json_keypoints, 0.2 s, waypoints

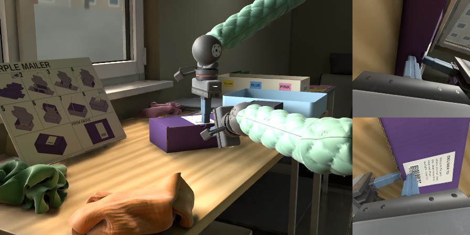R 578 297 87, 1 0 -100, 99 -13 1, 0. L 537 303 52, 92 -13 -37, 37 -5 93, 0. Base. Camera -462 1002 338, 85 -49 -19, -50 -87 0
{"right": {"points": [576.7, 297.1, 206.8, 568.2, 298.1, 86.7, 588.0, 295.5, 86.9]}, "left": {"points": [426.8, 318.6, 96.6, 540.8, 302.7, 61.2, 533.4, 303.7, 42.6]}, "base": [0.0, 0.0, 0.000]}

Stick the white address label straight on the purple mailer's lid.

{"right": {"points": [577.4, 294.2, 235.7, 560.4, 296.8, 115.7, 595.1, 292.3, 115.8]}, "left": {"points": [414.2, 334.6, 117.4, 532.3, 318.5, 91.8, 516.1, 320.6, 52.0]}}
